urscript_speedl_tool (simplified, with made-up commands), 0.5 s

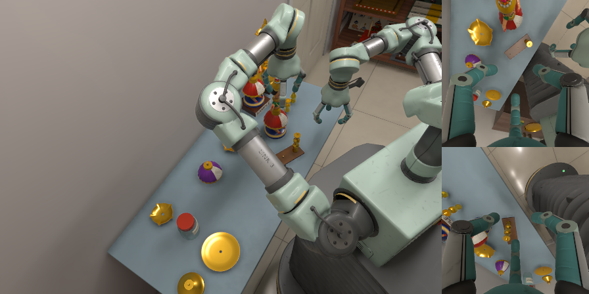R 283 857 710, 0 100 0, -12 0 -99, 62, tips 0 -39 147, 34 20 147, -34 19 146. L 110 699 683, 1 100 -1, 92 0 39, 70, tips 0 43 147, 37 -22 147, -37 -21 147. Base. Camera 1048, -9 81 58, 99 11 0

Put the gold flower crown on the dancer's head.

right: speedl(in_tool([0.000, 0.000, 0.000, 0.00, 0.00, 0.00]), a=5)
right: rq_move(144)
right: set_thumb([0.000, 0.000, 0.000])
right: set_index([0.000, 0.000, 0.000])
right: set_middle([0.000, 0.000, 0.000])
left: speedl(in_tool([-0.001, -0.001, 0.000, 0.00, 0.00, 0.00]), a=5)
left: rq_move(129)
left: set_thumb([0.000, 0.000, 0.000])
left: set_index([0.000, 0.000, 0.000])
left: set_middle([0.000, 0.000, 0.000])
set_base([0.000, 0.000, 0.000])
